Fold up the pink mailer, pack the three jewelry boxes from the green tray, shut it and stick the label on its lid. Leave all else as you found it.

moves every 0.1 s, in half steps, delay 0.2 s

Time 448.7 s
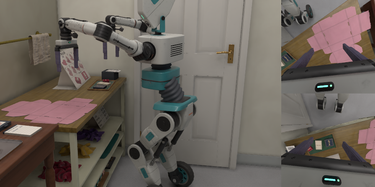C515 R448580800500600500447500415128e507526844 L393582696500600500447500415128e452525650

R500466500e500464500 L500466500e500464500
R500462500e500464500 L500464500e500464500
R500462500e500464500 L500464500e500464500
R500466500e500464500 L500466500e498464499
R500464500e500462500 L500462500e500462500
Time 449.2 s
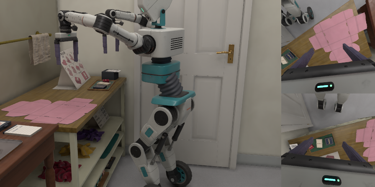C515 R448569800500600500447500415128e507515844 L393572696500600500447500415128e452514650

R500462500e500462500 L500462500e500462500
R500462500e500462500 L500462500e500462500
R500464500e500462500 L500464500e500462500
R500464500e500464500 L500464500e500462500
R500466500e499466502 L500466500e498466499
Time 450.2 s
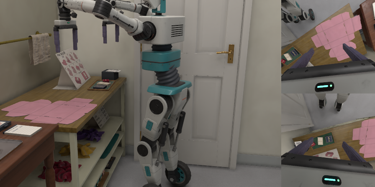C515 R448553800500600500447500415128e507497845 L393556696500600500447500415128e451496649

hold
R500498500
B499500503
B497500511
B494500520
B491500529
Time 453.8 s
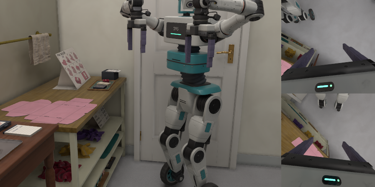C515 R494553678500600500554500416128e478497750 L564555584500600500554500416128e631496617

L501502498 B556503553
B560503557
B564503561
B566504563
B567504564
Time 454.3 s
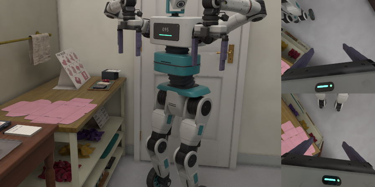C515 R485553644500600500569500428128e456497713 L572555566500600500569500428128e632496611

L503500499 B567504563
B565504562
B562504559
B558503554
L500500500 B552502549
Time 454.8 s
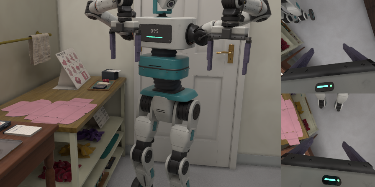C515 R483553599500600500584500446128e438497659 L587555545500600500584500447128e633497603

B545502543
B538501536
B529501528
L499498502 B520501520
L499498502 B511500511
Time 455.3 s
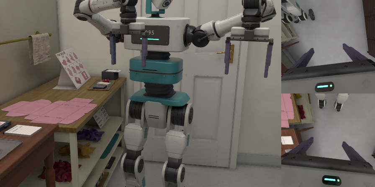C515 R488553566500600500593500463128e434497617 L600556531500600500593500463128e636496597

R498498504 L499498502 B503500502
B500500494
B499500486
B500500480
L498502499 B500500473
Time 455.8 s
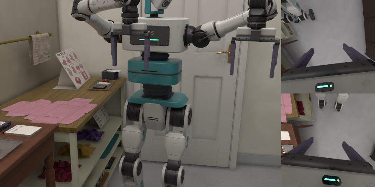C515 R490553560500600500594500466128e433497609 L603555528500600500594500466128e636496595

L498500499 B500500467
L498500499 B500500460
L498500499 B500500454
B500500448
B499500443
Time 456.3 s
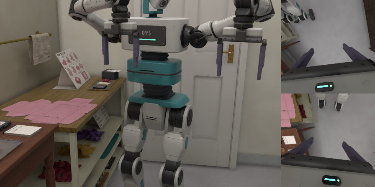C515 R478553565500600500589500455128e428497620 L587555520500600500589500455128e627496583

R499500502 B499500438
L499500502 B499500434
L497500501 B499500430
B499500426
R499500502 B499500423
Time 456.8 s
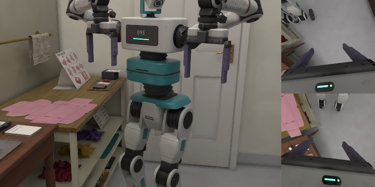C515 R457553578500600500577500436128e420497643 L552555510500600500577500436128e606496562

B499500421
B499500419
R500500500 B499500418
B499500417
B499500417
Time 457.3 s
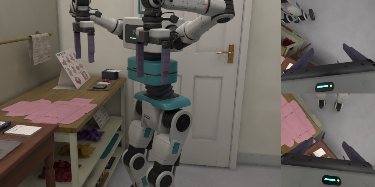C515 R434553602500600500555500416128e418497675 L505555509500600500555500416128e572496543

B499500418
B499500420
B499500422
B499500424
B499500427
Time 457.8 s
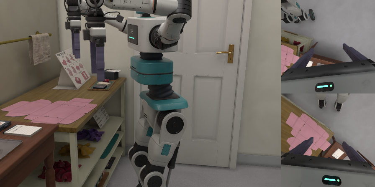C515 R419553634500600500526500403128e427497708 L457555523501600500526500403128e531496534

B499500431
B499500435
B499500440
B500500445
L501500498 B500500451
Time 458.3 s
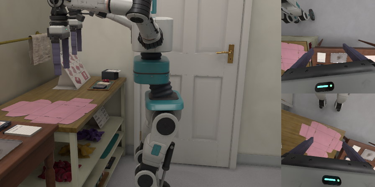C515 R415553664500600500498500400128e442497733 L421555547501600500498500400128e495496537

R499500497 B499500456
B499500462
B500501469
B500501476
L499500497 B500500482
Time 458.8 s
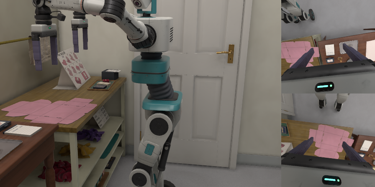C515 R417553684500600500480500402128e456497747 L402555568500600500480500402128e472496545

R501500498 L502500496 B500499489
hold
hold
hold
hold
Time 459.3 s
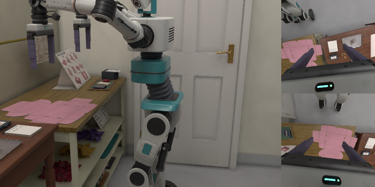C515 R418553690500600500474500403128e461497751 L396555575500600500474500403128e466496548

hold
L500500500
L498502495500498500500
L498508483501494503500
L497516471503490504500
L495526459502486505500e517524482
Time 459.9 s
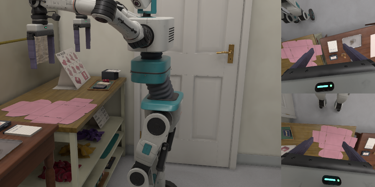C515 R418553690500600500474500403128e461497751 L396556574500600500475500403128e466496548

L494536447503480506500e520530479
L493548442505478507500e522542476
L494562440505476507500e520554475
L491576445505476507500e518568475
L490590456506478506500e513578480
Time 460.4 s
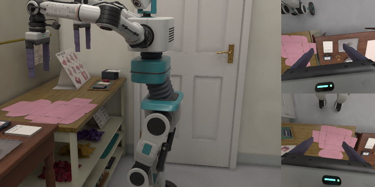C515 R418553690500600500474500403128e461497751 L395564562495600503490503401128e471505542

L486604475507480504500e505586487
L480614496507484504500e497590496
L471618521504488505500e484590505
L462616545504494505500e474588515
L449606575505500507500e458584527
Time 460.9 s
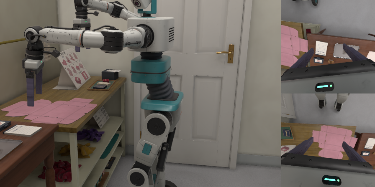C515 R418553690500600500474500403128e461497751 L391590553489599509510510401128e473527538

L445598595502506508500e451578537
L439580615499512511500e443566547
L434560628498516512500e438552553
L433540634496520516500e436538556
L436522636495522518500e438528560
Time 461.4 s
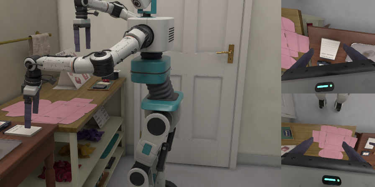C515 R418553690500600500474500403128e461497751 L377618575483598512507513401128e461550546

L440506633494522520500e441514559
L445494625494520520500e447506558
L452486611494520520500e454502552
L461482595495518518500e462498545
L470482577496516516500e469492536
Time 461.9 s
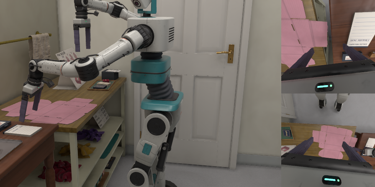C515 R418553690500600500474500403128e461497751 L360624612470595512485507401128e444556564

L478484558496512512500e476490528
L486488538498508508500
L493494517
hold
hold
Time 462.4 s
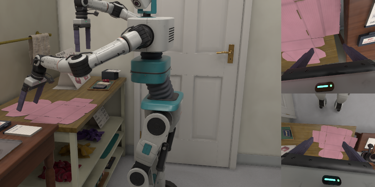C515 R418553690500600500474500403128e461497751 L353619631460591512472500404128e436555573

hold
hold
L500500500
R496504500
R487512500498500504500
R470526500496500507500e490528506
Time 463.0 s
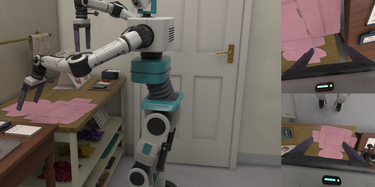C515 R418553690500600500474500403128e461497751 L352619632460591512472500404128e436555573

R456540501494500511500e485546510
R442554503491500513500e481560510
R432566504492502516500e485570515
R424578507492502519500e488580514
R421586512493502521500e491592513
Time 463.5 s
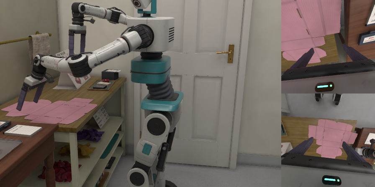C515 R406564690491599495474492404128e458506752 L352619632460591512472501404128e436555573

R422594519492504523500e497602514 Le500500500
R425600526495506522500e504604514
R434602530498506521500e512602511
R444602536500506521500e518598509
R456598540503506520500e523592508
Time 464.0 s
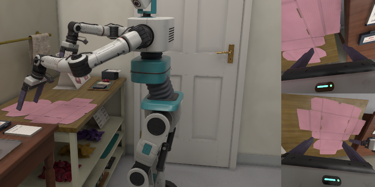C515 R386589696473596490473482405128e456532755 L352619632460591512472500404128e436555573

R468590539506504519500e525584504
R478578536506504514500e527568505 L500500500499500502500
R487566532505504512500e525556504 L500500500
R493550526504502509500e521544502
R496532516503500506500e513528500
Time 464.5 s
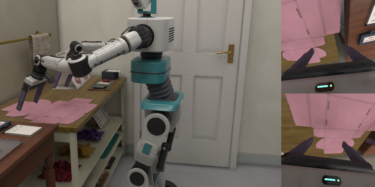C515 R376614706458591494472481406128e462555757 L352619632459591512472500404128e436555573

R498514508
R499504502502500501500
hold
hold
hold
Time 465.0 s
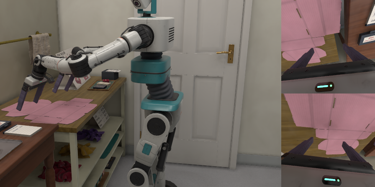C515 R375620709455589497472483405128e465562757 L352619632459591512472500404128e436555573

R494508490497502501460 L497512501500500500460
R485518476496502500460 L492524502500500500460
R480528469496500500460 L489534503500500500460
R478530465495500502460 L488538505500502500460
R478532465494500503460 L487540502500502500460
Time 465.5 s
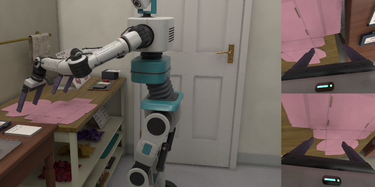C515 R373622706455589495472481406113e464562754 L351623632459591512472500404111e436556574

R476532464494500503460 L487540502500500500460
R479532468495500502460 L489536503500500500460
R482530474496500503460 L491532504500500500460
R488532484496500503460 L495526502500500500460
R495536493497500501475 L497522501500500500475
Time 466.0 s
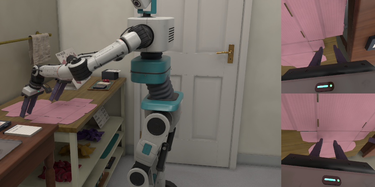C515 R367631697454588491472475407035e462565743 L348633633460591512471500404036e435560580

R501534498 L498518499
R506530501 L500518500
R510526503 L499516502
R514530503 L500516504
R514532503 L503510515
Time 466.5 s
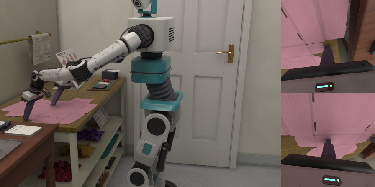C515 R366638695452587489473473408000e463567739 L347639633460591512471500404000e435562582

L507502524
L506498526
L503494515
L502490517508502498500
L502488517516502495500
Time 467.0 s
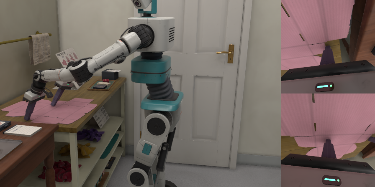C515 R366639695450586489473473408000e463568740 L348639635459591511472499404000e434563584

L503486520527502492500e502492483
L504484522533500488500
L505478528535500489500
L507474533534502491500
L509474543530502491500
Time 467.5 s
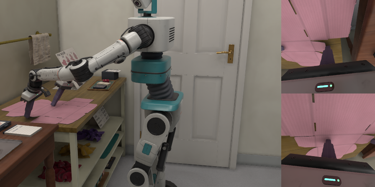C515 R366639695450586489473473408000e464568740 L349635636465589527473518406000e435562580

L511476551523502492500
R512532499501500494500 L515480560
L511482551500500500500
R511532501 L513490552
L513502557497500501500
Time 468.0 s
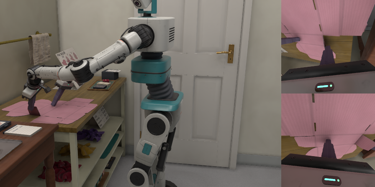C515 R366638695450586490473473408000e464568740 L352628647470585544473536411000e436562579

L514518555
L512530550
L511542540
R510526503 L508550527
R508502515505500491500 L509550514
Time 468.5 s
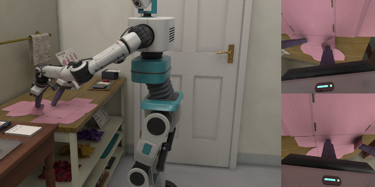C515 R366639695450586490473473407000e464568740 L356631661469585542473534410000e435564585

R508476536512500490500 L510546503
R512472570515502492500e497478544 L508528498
R521486588517500493500 Le500502500
R527502598520500493500
R529504595519500494500
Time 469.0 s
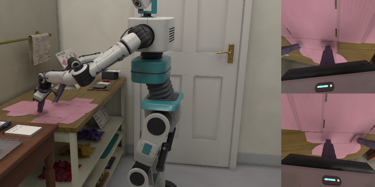C515 R369634706455589498471483406000e463565744 L357638664467584543473535410000e436568588

R524508586517500493500
R519516571514500494500
R511528542 L510528498
R504536514504500497500
R494522490
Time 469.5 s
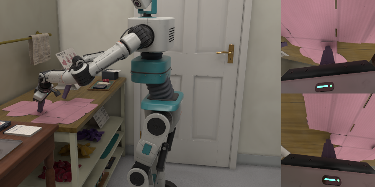C515 R376636728459590512471499404000e467565758 L357638664467584543473535410000e436568588

R489504474
R488502471
R491498479496500503500
R492492477489498503500
R492486477484498505500e507496520
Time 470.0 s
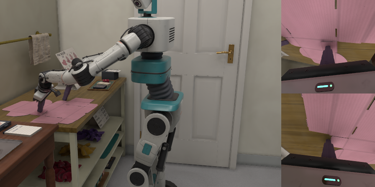C515 R376639728460591514470502405000e467566755 L357638664467584543473535410000e436568588

R491482475473498508500e516498534
R492480473465498511500
R492476468462498511500
R489474462464498512500
R486472454469498511500
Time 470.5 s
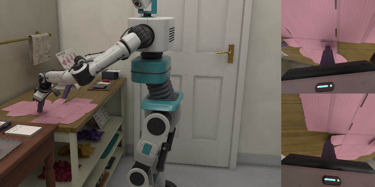C515 R375635727455589498470483406000e470566762 L357638664467584542473534410000e436568588

R485472444476498507500
R483478434
R482482449498500499500
R481488447503500499500
R480502444503500499500
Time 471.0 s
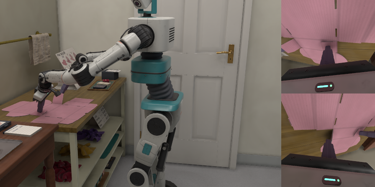C515 R372628715450584481473464411000e473568764 L357638664467584542473534410000e436568587

R481516447503500499500
R483530452
R487542461
R491548470
R499548481
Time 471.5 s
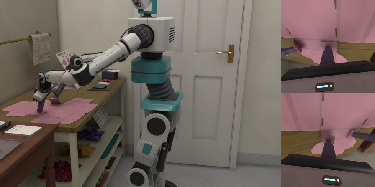C515 R368631701450585483472466410000e466567751 L357638664467584542473534410000e436568588

R506544489e504510488
R507532495
hold
hold
R508498498504500493500
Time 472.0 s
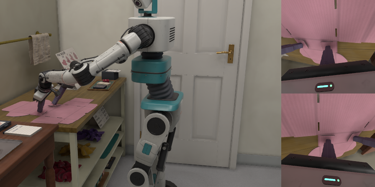C515 R367637698448584483473465410000e466569746 L357638664467584542473534410000e436568588

R510466498506500492500
R521442495507500495500
R538438493509500496500
R562468481
R579498472e521516532
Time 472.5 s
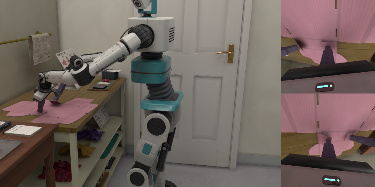C515 R372628697451587488472471409000e465567748 L357638664467584543473535410000e436568587

R586512471501500498500e524520527
R587512469e525524518
R587516465501500498500e524526511
R584518466
R581520464501500498500
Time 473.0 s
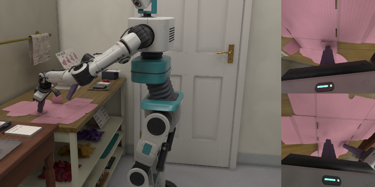C515 R394627689452587490471473408000e471571756 L357638664467584542473535410000e436568588

R576528464
R554540472
R528552486 L508522502497500496500
R518554496e516514500 L506490501495502497500
R514544503 L506456497489502499500
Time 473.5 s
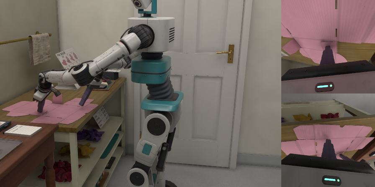C515 R413635680452587490471474408000e477579755 L357638664467584542473534410000e436568588

R512532504 L517430482485500503500
L538434463482500504500
L555462443482502504500
L566490428482502504500
L560508414484500505500
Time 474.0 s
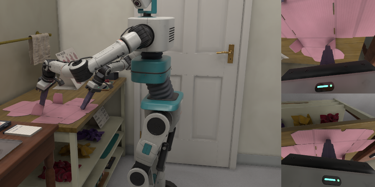C515 R414639680450586490472472408000e480581755 L364624659465588532471522407000e435562582

L547514407485500503500
L540520404487500502500e539472435
L541524406488500501500
L552528416490500502500
L563534429490500502500
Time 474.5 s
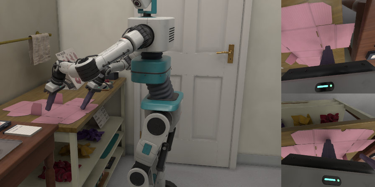C515 R414639680450586490472472408000e480581755 L378627634461590519471507405000e445557562

L564538448493500501500
L557540465496500500500
L534542482
L512540495498500499500
L504524514
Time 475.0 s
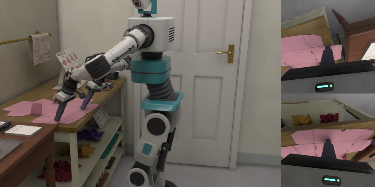C515 R414639680450586490472473408000e480581755 L394636619460591513470501404000e458552549

L506504526
L505498525
L501494512
L499490511508502498500
L501486512515502497500
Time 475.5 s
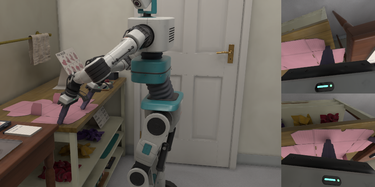C515 R414639680450586490472473408000e480581755 L396639621460591511471499404000e457555551

L501484514524500493500
L504482518532500490500
L504478522535502489500
L505474528535502489500
L509470539530500491500
